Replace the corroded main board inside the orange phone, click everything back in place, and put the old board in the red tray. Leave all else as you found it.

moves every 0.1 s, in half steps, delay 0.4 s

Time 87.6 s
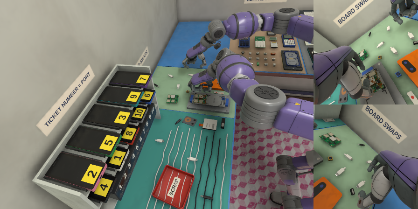C545 R526661470500600500401500511036t515512613i515582613m506543574r490540566e625612468 L526662423500600500595500470015t517474606i517432607m506456574r490460566e554603340

hold
L500500498
hold
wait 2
L500512498e499516496
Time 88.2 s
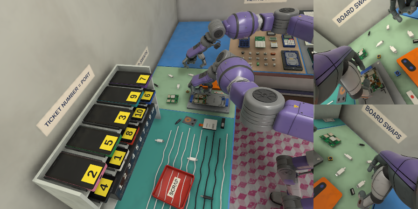C545 R526661470500600500401500511036t515512613i515582613m506543574r490540566e624612468 L526663423500600500595500470015t517474606i517432607m506456574r490460566e554605340

L500524498e500532498
L500532498e501538494
L500530498e502534499
L500524498e502526499
L500516500e502520499
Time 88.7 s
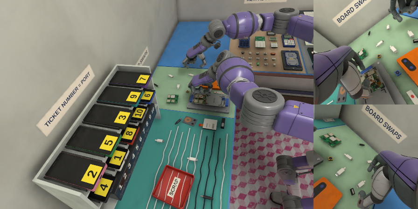C545 R526661470500600500401500511036t515512613i515582613m506543574r490540566e624612468 L527664423500600500595500470015t517474606i517432607m506456574r490460566e553606340

L500510500
hold
hold
hold
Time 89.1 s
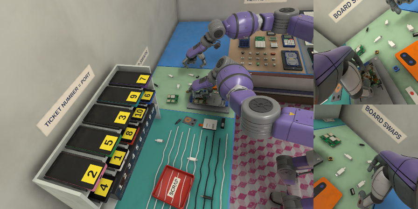C545 R526661470500600500401500511036t515512613i515582613m506543574r490540566e624611468 L527670422500600500595500470015t517474606i517432607m506456574r490460566e554613339

Lt500498500i500502500
Lt500495500i500505500
L500502500e501510496
Lt501497500i500500501e502512500
Li500498500
Lt500502500i500501500
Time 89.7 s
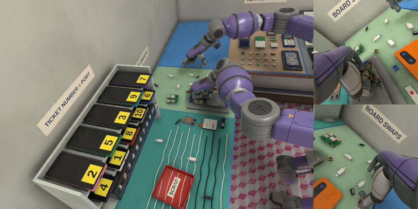C545 R526661470500600500401500511036t515512613i515582613m506543574r490540566e624612468 L527671422500600500595500470014t517474606i517432607m506456574r490460566e554614339

Lt500500499i501504499m500500498r500500498
Lt500498499i501506499m500500497r500500497
Lt501496499i501505499m500500497r500500497
L500500500i500505499m500500497r500500497
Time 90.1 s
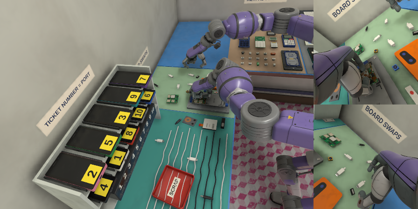C545 R526660470500600500401500511036t515512613i515582613m506543574r490540566e624612468 L527671422500600500595500470009t518469606i518435607m506457574r490460566e554616339

Lt500495498m500500497r500500497
Lt500494498i501506498m500500497r500500497
Li501507497m500500497r500500497
Lm500500497r500499497
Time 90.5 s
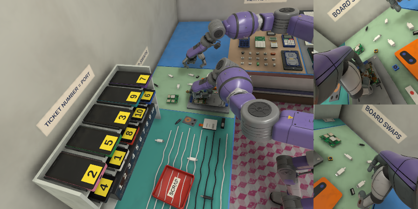C545 R526661470500600500401500511036t515512613i515582613m506543574r490540566e624612468 L527671422500600500595500470008t518470606i518438607m506456571r490460563e554616339

hold
R499500498t501502496i501497496 L500500500m500500497r500499498
R490500489t501508493i501492494 L500494500
R479500476500502500500t502511494i502488495 L500486500
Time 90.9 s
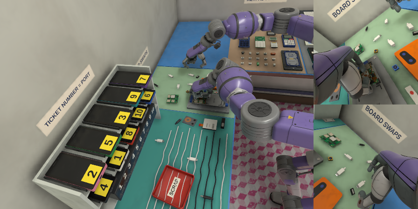C545 R526661470500600500401500511036t515512613i515582613m506543574r490540566e624612468 L527671422500600500595500469007t518469607i518438608m506456567r490460559e554615339

R461500457500504500500t501510497i501490498 L498472500m500499499r499499499
R445500439500506500500t500502499i500499499 L499464498
R433500423500506500500t500503499i500498499m500500498r500500499 L495462486
R428500418502506500500t500499500i500498500m499500500r500500501 L487470470500502500500
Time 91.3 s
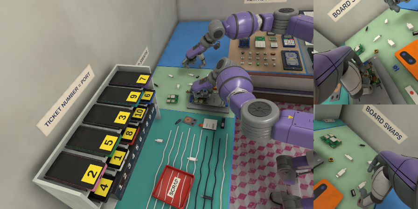C545 R525661468500600500401500511028t516517608i516576609m506543574r490540566e624612467 L527671422500600500595500470007t518469607i518438608m507456564r490458557e554615339

R426500415502506500500t500501501m500500501r500500501e422500458 L477482445500504500500
R423500413500508500500t501500500i500499500m500500501e420500449 L468494422500504500500
R429498420500508502500t501505499i501495499m500500498r500500498e426498448 L461500401500504500500
R440502429500506502500t501501500i500500501m500501500r500500499 L458502390498504500500e468496389
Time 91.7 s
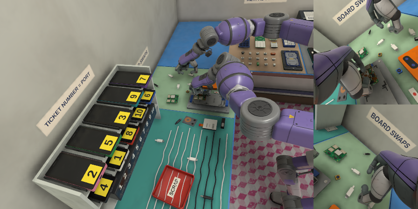C545 R513661455501600499401501515018t516524606i517570607m506543573r490540565e613613463 L526664421500600500595500469008t518469607i518438608m506455563r489457556e553612337

R456510452502504500500t500503500i500497500m500500499 L456500388499506498500e476494389
R473524468t500500501i500502501m500500501r500500501 L458500388500506498500e485494387
R487530486i500501500m500500501 L458500390500506500500e494498391
R495532495 L456500388e503498391
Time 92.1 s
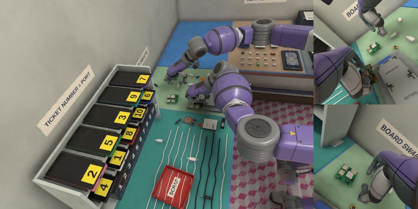C545 R498661438500600499402500520014t517526606i518566607m506543573r490540565e597614453 L519662403499600500594501467008t518469607i518438608m506455563r489457556e546611322

R498520500 L456500388500504500500e510496395
L456500388500506498500e517494399
L454500387500506500500e522492404
L456500388498506500500
